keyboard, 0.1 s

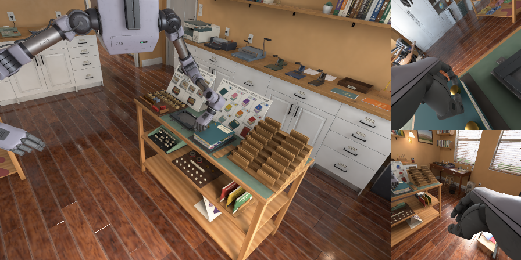R -528 559 649, 33 85 41, 90 -15 -41, 14, tips 15 32 125, 22 62 125, 5 61 126, -11 40 66, -27 37 60. L 99 815 1183, 1 100 0, 79 0 61, 9, tips 16 -28 109, 22 -59 110, 5 -45 63, -12 -43 56, -28 -40 51. Base. Camera 867, 5 56 82, 100 -8 0

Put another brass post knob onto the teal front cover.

R> x1 L> d1 r1 q3 x1
